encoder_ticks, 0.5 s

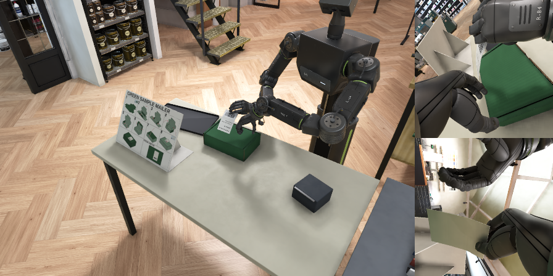R joints 4 32 -49 116 99 63 -124, 486 -164 196, 82 -51 -26, 50 43 75, 0, tips 13 35 103, 18 45 105, 4 43 104, -10 42 102, -23 43 91. L joints 65 26 -82 103 53 -63 28, 477 -32 159, -5 6 -100, -62 78 8, 44, tips 13 -11 105, 18 -68 105, 4 -68 105, -11 -68 102, -23 -70 92. Torso joints 802. Base. Camera 1142 898 1023, -34 -71 -62, -88 47 -5
2089,2414,1490,3367,3173,2763,632,0,13,35,103,18,45,105,4,43,104,-10,42,102,-23,43,91,2788,2338,1119,3222,2653,1331,2361,44,13,-11,105,18,-68,105,4,-68,105,-11,-68,102,-23,-70,92,802,0,0,2048

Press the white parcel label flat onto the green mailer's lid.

2075,2433,1500,3331,3192,2741,710,0,14,39,102,18,42,104,4,40,102,-10,41,102,-23,44,92,2777,2277,1109,3144,2640,1352,2345,44,13,-11,104,18,-68,105,4,-68,105,-11,-68,102,-23,-70,92,802,0,0,2048
